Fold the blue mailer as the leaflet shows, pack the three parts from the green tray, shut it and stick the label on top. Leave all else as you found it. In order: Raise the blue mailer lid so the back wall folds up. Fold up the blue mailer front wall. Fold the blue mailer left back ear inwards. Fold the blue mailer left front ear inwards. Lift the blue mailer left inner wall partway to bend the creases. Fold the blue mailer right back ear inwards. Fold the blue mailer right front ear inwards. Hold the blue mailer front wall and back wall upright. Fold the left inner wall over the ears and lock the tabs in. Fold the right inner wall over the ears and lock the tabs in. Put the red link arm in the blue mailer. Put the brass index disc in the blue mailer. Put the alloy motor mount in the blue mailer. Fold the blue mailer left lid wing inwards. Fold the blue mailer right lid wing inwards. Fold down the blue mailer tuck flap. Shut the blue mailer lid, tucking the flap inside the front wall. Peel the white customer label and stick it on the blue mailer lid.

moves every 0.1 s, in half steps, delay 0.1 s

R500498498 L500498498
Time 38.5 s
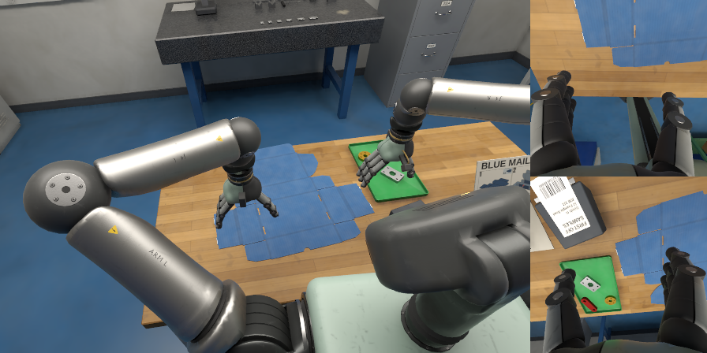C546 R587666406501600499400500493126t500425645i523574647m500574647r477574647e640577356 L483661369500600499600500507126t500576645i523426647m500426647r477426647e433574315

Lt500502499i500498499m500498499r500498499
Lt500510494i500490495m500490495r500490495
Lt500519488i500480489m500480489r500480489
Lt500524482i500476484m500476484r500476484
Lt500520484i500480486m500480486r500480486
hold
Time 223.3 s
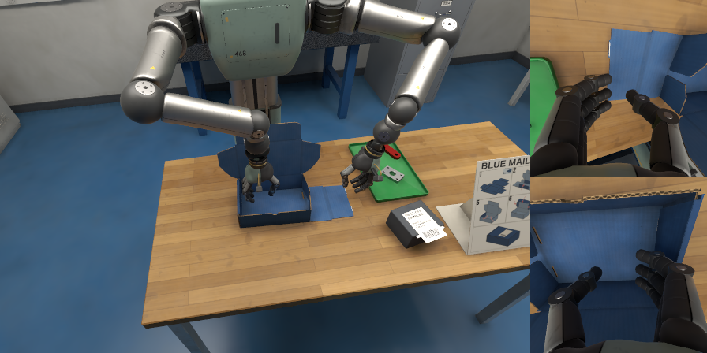C546 R489697420500600500401500490049t500466645i523533647m500533647r477533647e427592403 L569698429469595497405469490020t500520645i523482647m500482647r477482647e630594484

R496498502
hold
hold
R498512500 L498506498
R500528500 L498516496
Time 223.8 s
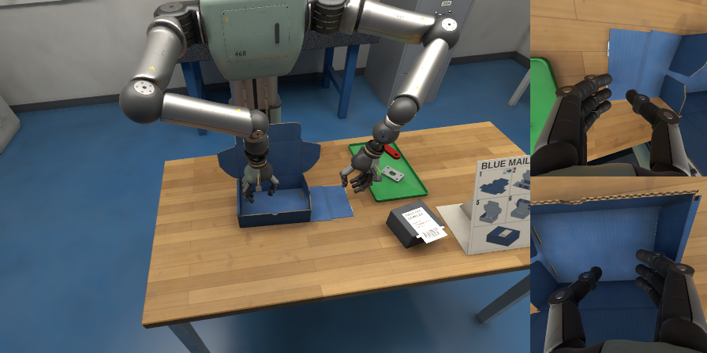C546 R489698420500600500401500490049t500466645i523533647m500533647r477533647e426592403 L569698429469595497405469490020t500520645i523482647m500482647r477482647e630594483

R500542498500502500500 L499526494500502500500
R500550496 L501532492
R498546498498502500500 L501534492500502500500
R500536500 L501532492500502500500
R498528500500502500500 L501526494
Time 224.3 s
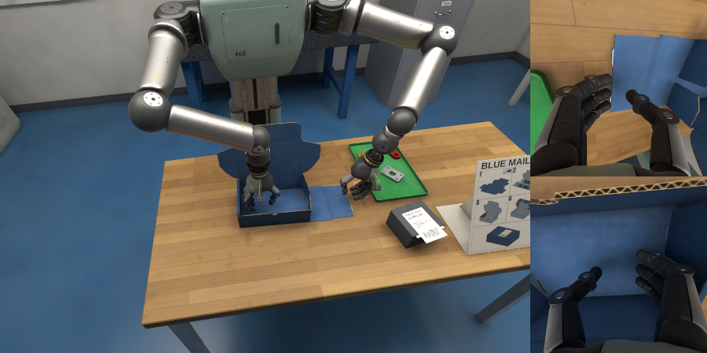C546 R489709419500600500400500491049t500466645i523533647m500533647r477533647e428599405 L569706426469595498405469491020t500520645i523482647m500482647r477482647e628597480

R498524502 L500522496
R498516502 L498520500
R498520502t500499500 L496520502
R498522502500500498500 L488514499
Ri500499500 L476508495m500499500
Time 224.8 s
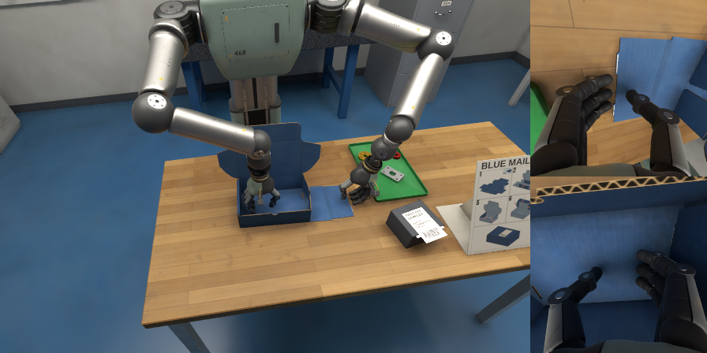C546 R490712419499600499400499492049t500466645i523534647m500534646r477534646e429601405 L569712426469595498405469492019t500520645i523483646m500483646r477484646e626600477

Rt500498500 L468506496500502500500r500497501
L470506499i500498501m500497501
L474506499
Rt500497501r500499501 L478506499
Ri500498500r500498501 L480500500
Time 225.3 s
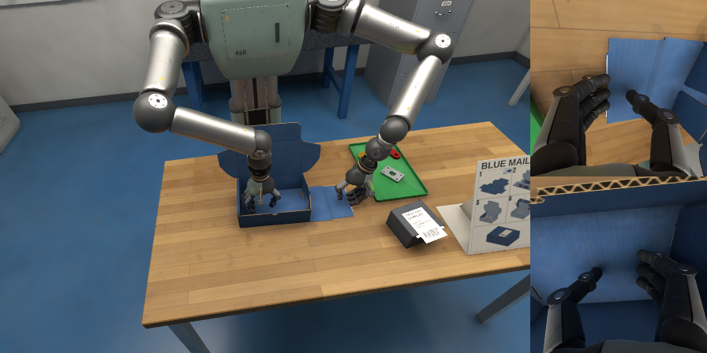C546 R490712419499600500400499492050t500467644i523534646m500534646r477534646e430602405 L566711425471596497405471492022t500520645i523479647m500480647r477480647e625601475

Rm500498501 L482492500i500504500m500502500
L484482500499502510500i500506500r500503500
R496520502t500496501i500497501r500498501 L484474500498500516500i500508499m500505499r500505499
Rr500498501 L480466500498500518500i500511498m500507499r500507498
Rt500496502 L476462499498502520500i500513497m500508498r500509497
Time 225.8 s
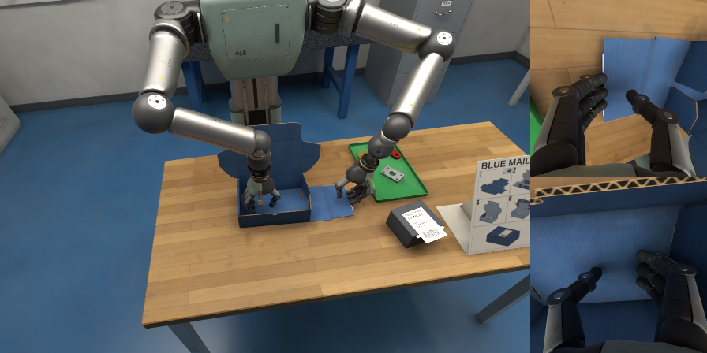C546 R490712419499600500400499492050t500466644i523533646m500533646r477533646e429602405 L565708425465594497407465492026t500520645i523474649m500476648r477475648e626600477

L468460498497502524500i500514496m500510498r500511497
L462458498497502528500i500515495m500511497r500513496
Rr500498501 L452460497498502532500i500516495m500512497r500514496
L454468497499502528500i500515495m500511497r500512497
Rt500494501 L466482500498502520500
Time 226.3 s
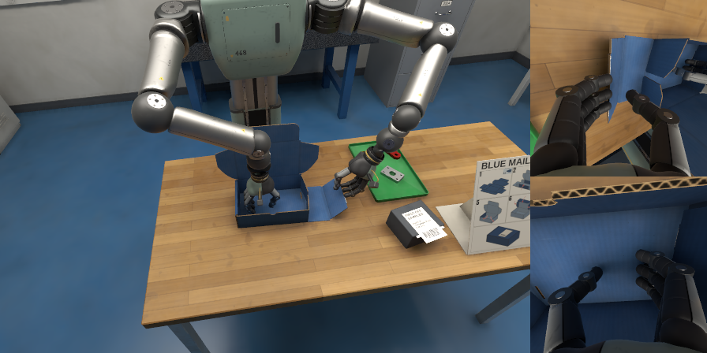C546 R489712419499600500400499492049t500467645i523533647m500533647r477533647e429601405 L559697424447585496415447493017t500520645i523485646m500485645r477485645e629597483

Rr500498501 Li500506498m500502500r500503500
Ri500499500 Li500502499m500498501r500499501
Li500500501m500495502r500496502
L500500502i500498501m500493503r500494503
Ri500501500 L516504504499500506500t500504500i500493501m500487503r500488503
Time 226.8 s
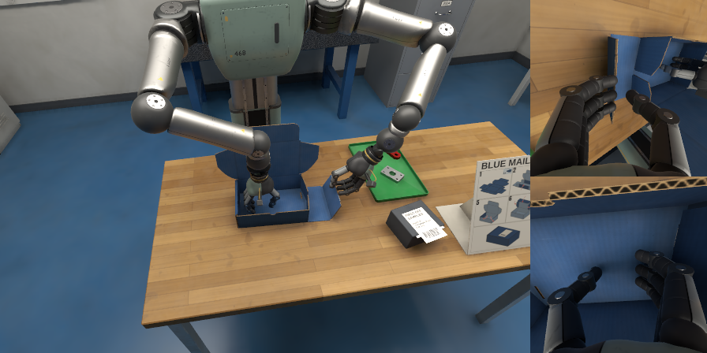C546 R489712419499600500400499492049t500466645i523532647m500532647r477533647e429601405 L557695424442582495419442494012t500520645i523489645m500490644r477490644e629597484

Rt500494501 L534510506499500512500t500507500i500488501m500483503r500483503
Rr500499501 L543518507501500512500t500507500i500488501m500483502r500483502
L542522507501500508500i500491500m500490501r500486501
L536528502i500496500m500498500r500495500
Rr500499501 L530534501500500502500i500499500m500502499r500502499e497504494
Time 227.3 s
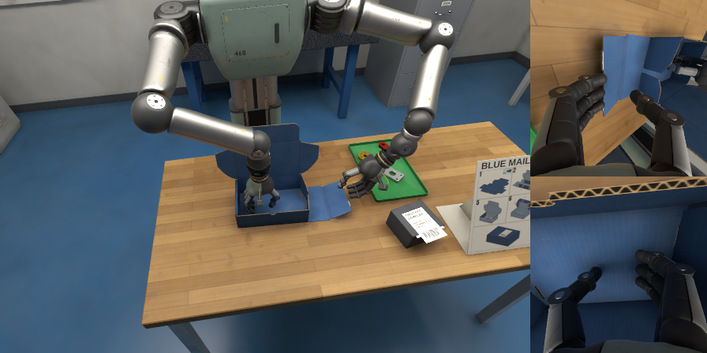C546 R489712419499600500400499492049t500466645i523532646m500533647r477533647e429601405 L566700425436577495423436494037t500526645i523474646m500471647r477471647e630598487

Ri500501500 L518540502i500501500m500503499
Rm500500501 L504540498r500504500
Ri500502501r500500501 L478526498r500502500
Rt500493501 L452508497
L442500495
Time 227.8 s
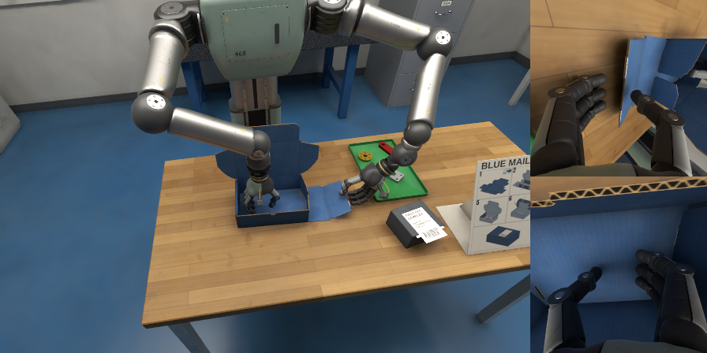C546 R489712419499600500400499492049t500466645i523532647m500533647r477533647e429601405 L566708425435576496424435494035t500527645i523474646m500474646r477474647e628601484

Ri500502500 L444498496
L446498496
Ri500503500 L450496496
Rm500501500 L458490495
Rt500492501 L466482496
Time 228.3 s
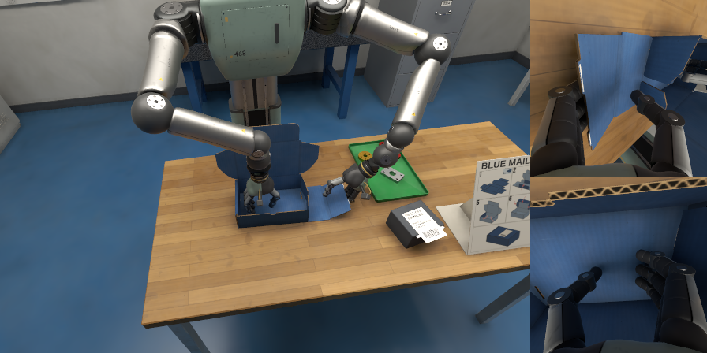C546 R489712419499600500400499492049t500466645i523533647m500533647r477533647e429602405 L552708424436576496424436494035t500527645i523474646m500474646r477474647e626604480

L474472497
L478464499498500500500
L476458499i500501500m500501500r500501500
Ri500501501 L470454497i500502500
Rt500491501m500500501 L464456496m500502500r500502500
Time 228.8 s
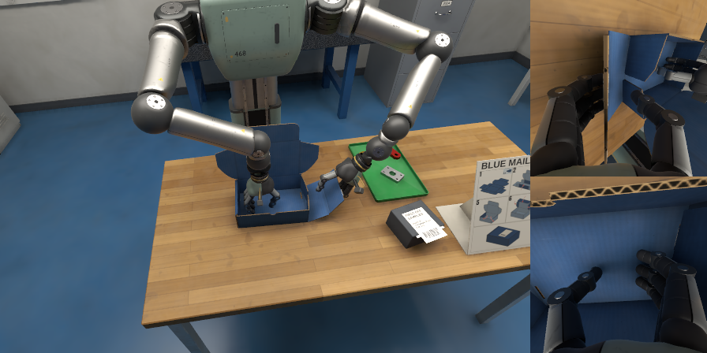C546 R489712419499600500400499492049t500466645i523534646m500533646r477533646e429602405 L546699424436577495424436494036t500527645i523473647m500473647r477473647e627602480

Ri500500501 L460462495
L460468495i500502500
L468476498i500502500m500502500
Rm500501501 L502484500
L542488503
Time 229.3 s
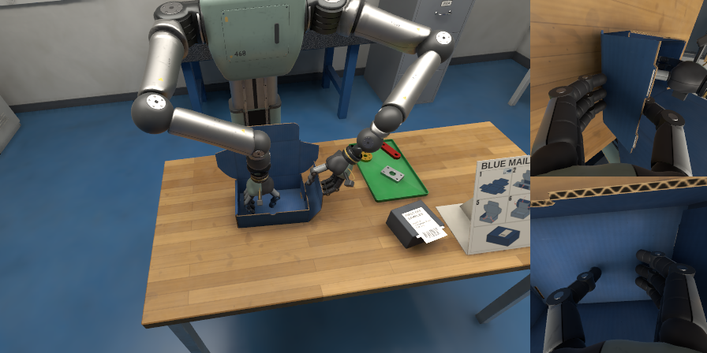C546 R489712419499600500400499492050t500465645i523533647m500533646r477533646e429602405 L537691423436577495424436494035t500527645i523474647m500474647r477474647e627601478

Rr500501501 L564488505
L568486508i500501500m500501500r500500499e515472530
L570482508i500499500m500499500r500499500
Rt500493501 L572478506t500498500i500502500m500502500r500502500
L567488512502500504500t500494500i500505500m500505500r500506500
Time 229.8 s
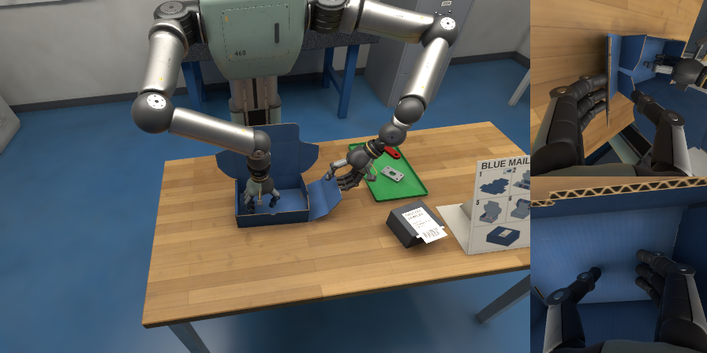C546 R489712419499600500400499492050t500465645i523533647m500533647r477533646e429601405 L555686424436576495424436494034t500527645i523475647m500475647r477475646e631595486

Rm500502501 L563500515501500508500t500491500i500509500m500509500r500509500
Rt500494501 L560508517499500510500t500489500i500511500m500511500r500511500
L558512517499500510500t500497499i500502500m500502500r500501500
Rr500501501 L545528513t500488496i500506498m500506498r500506498
L531544508500500504500t500498500i500503500m500502500r500502500
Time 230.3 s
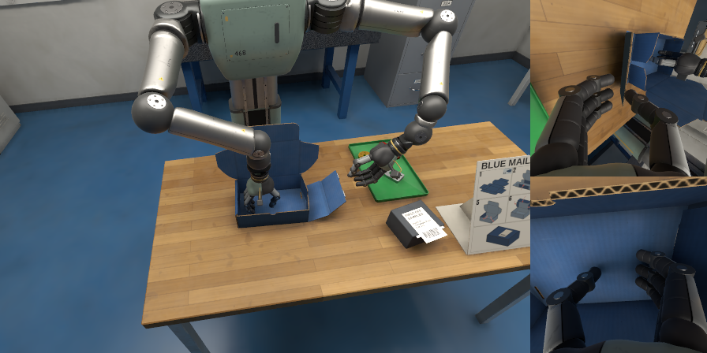C546 R489712419499600500400499492050t500465645i523533647m500533647r477533646e429601405 L573688428430571494429430494016t500518645i523484647m500484647r477484647e633592495

Rt500495502 L516544504t500497500i500505500m500504500r500504500
L506536501t500499502m500503501r500503501
L500520500t500493498i500503499m500504499r500503499
Rt500495501i500499500r500501501 Lt500483492i500509496m500509496r500509496
Lt500500501i500500501m500501500r500501500
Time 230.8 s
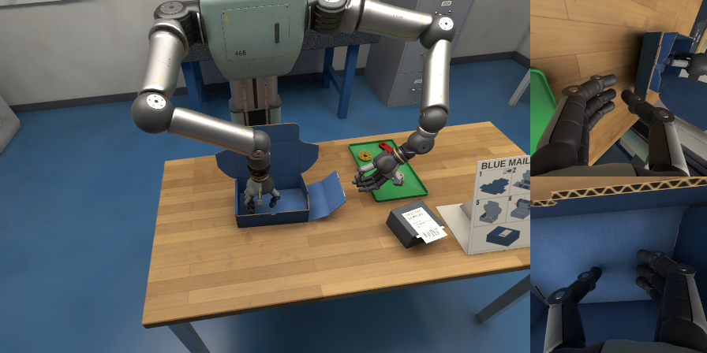C546 R489712419499600500400499492050t500465645i523534647m500533647r477533647e429601405 L576697429429570494430429495004t500511644i523489646m500489646r477489646e632596493

Lt500497499i500502500m500502500r500502500
Lt500507503i500496502m500498501r500497502
Ri500498500 Lt500505502m500498501
Lr500498501
L498498498
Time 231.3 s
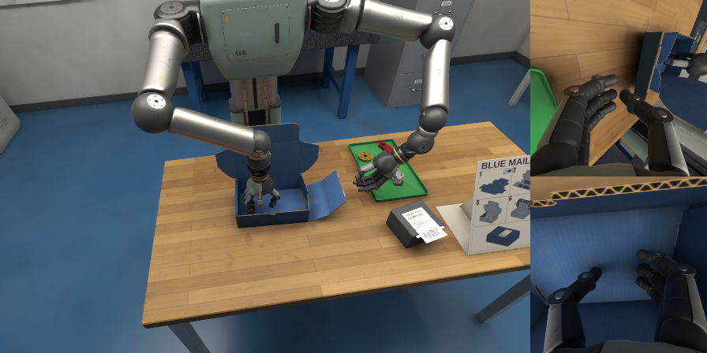C546 R489712419499600500400499492050t500466645i523534647m500533647r477533647e429601405 L576697429429570494430429494003t500511644i523490646m500490646r477490646e632596493

Rr500500501
hold
Ri500497500
hold
L494512499500500502500
Rt500496500 L488534499499500510500
L480546498500500514500
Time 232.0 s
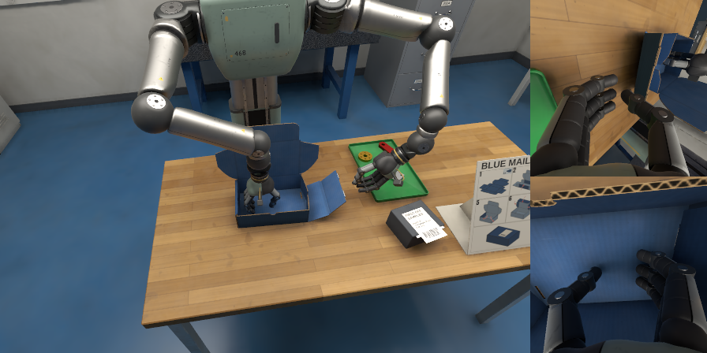C546 R489712419499600500400499492050t500465645i523534647m500533647r477533647e429601405 L576697428429570494430429495006t500513645i523489646m500489647r477489646e632596492

Ri500497500 L474544497501500512500
L464536496499500510500
L454524497497500508500
Ri500496500 L448514496497500506500
L448508496500500504500
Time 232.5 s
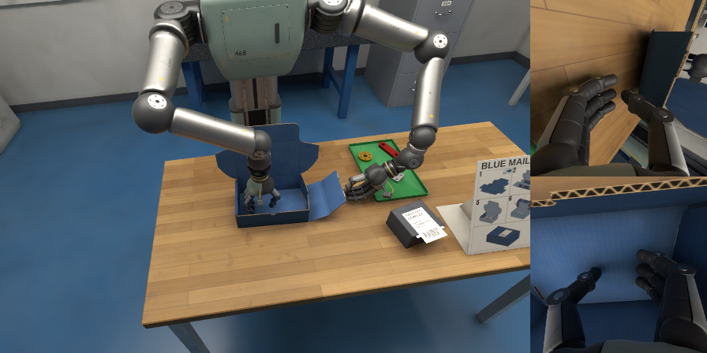C546 R489712419498600500400498492050t500465644i523534647m500533647r477533646e429601405 L567708428421561494439421495006t500513645i523489646m500489647r477489646e628605486

Rt500497501 L448502496500500504500t500501500i500498500m500499500r500498500
L452494497
L460482495500500498500t500504500i500496500m500496500r500496500
L464468496501500494500t500506500i500495500m500495500r500495500
L468460496501500488500t500505500i500497500m500497500r500497500
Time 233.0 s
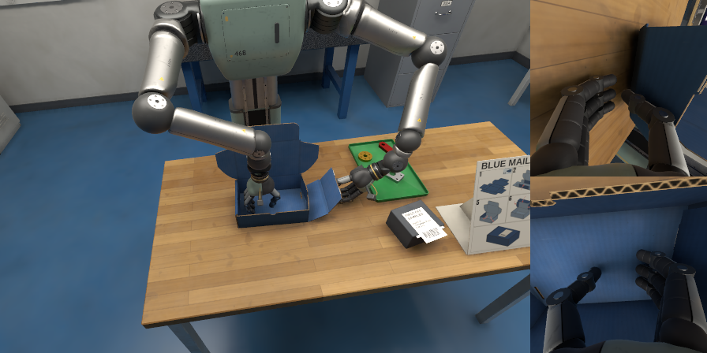C546 R489712419499600500400499492050t500465644i523534647m500533647r477533646e429601405 L554707427420560494441420495008t500514645i523487646m500488647r477487646e627608484

Ri500496500 L466456498502500482500t500508500i500495500m500495500r500495500
L464458498502500478500t500505500i500498500m500497500r500498500
Rt500498502 L460462495503500476500t500509500i500495500m500494500r500495500e502476484
L456468495503500476500t500506501i500497500m500497500r500497500
Ri500496500 L452474497503500476500t500510501i500494500m500495500r500494500
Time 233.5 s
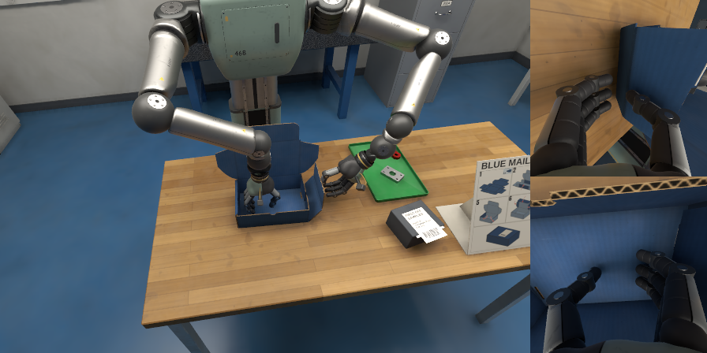C546 R489712419499600500400499492050t500465645i523533647m500533647r477533646e429601405 L545697426431572495428431494021t500520644i523482647m500482647r477482646e628602483

L448482496503500476500t500507501i500497500m500497500r500497500
L446488496501500476500t500510500i500495500m500495500r500495500
Ri500498500 L448494494501500478500t500509500i500496500m500496500r500496500
Ri500499500 L450500494502500478500
Rm500500501r500499501 L458512497502500482500
